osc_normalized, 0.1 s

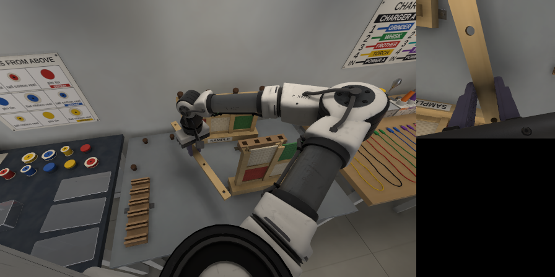R 629 169 930, 0 1 -100, -72 69 0, 25. Base. Head 14 48. Camera 247 19 1454, 65 16 -74, 24 -97 0

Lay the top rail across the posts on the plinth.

[0.013, -0.087, 0.133, -0.003, -0.008, 0.065, 1.00, 0.000, 0.000, 0.000, 0.000, 0.000]
